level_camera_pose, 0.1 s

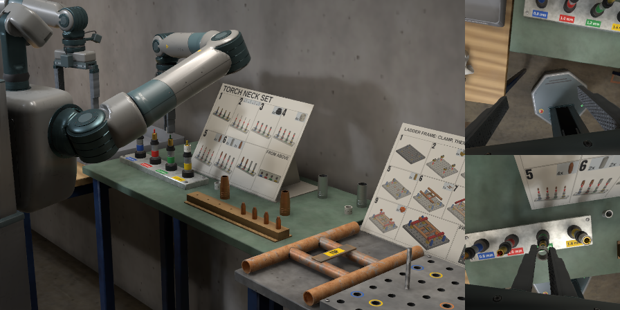R -200 600 2296, 0 100 0, 38 0 -93, 21. L -472 516 2253, 0 100 0, 83 0 -55, 128. Base. Camera 757, 0 29 96, 100 1 0
R450650824500600500538500407021 L382629813500600500583500445128 B500500500

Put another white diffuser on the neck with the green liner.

R450654824500600500538500407016
